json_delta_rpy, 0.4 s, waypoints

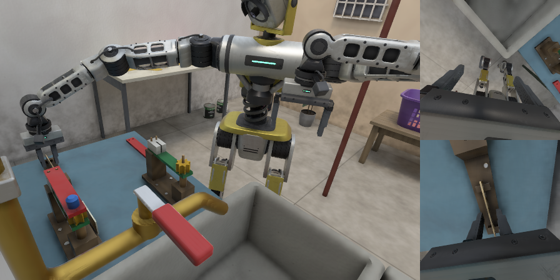R 373 -660 31, 0 0 -100, 84 -54 0, 28. L 294 121 278, 0 0 -100, 0 -100 0, 110. Base. Camera 942 42 568, -85 -20 -49, -26 96 6

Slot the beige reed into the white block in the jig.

{"right": {"position": {"x": -0.2, "y": -0.2, "z": -2.5}, "rotation": {"roll": -0.1, "pitch": 0.0, "yaw": -0.1}}, "left": {"position": {"x": 0.0, "y": 0.3, "z": -0.2}}}
